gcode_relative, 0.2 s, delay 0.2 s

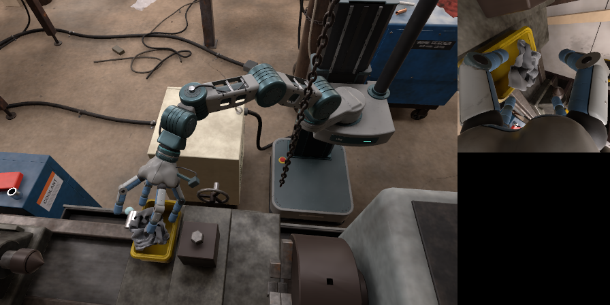R 623 -624 1045, 73 -30 -62, 13 -82 56, 128, tips 0 -73 157, 73 0 157, 0 74 157, -74 0 158. Camera 889 -354 1773, -55 -8 -83, -10 99 -3

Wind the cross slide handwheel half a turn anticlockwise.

G91 G1 X0.0 Y0.0 Z0.0 A0.0 B0.0 C0.0 S87.3
M100 (thumb) 0.0 3.2 2.9
M100 (index) -1.1 0.0 2.9
M100 (middle) 0.0 -0.4 2.9
M100 (ring) 0.5 0.0 3.0
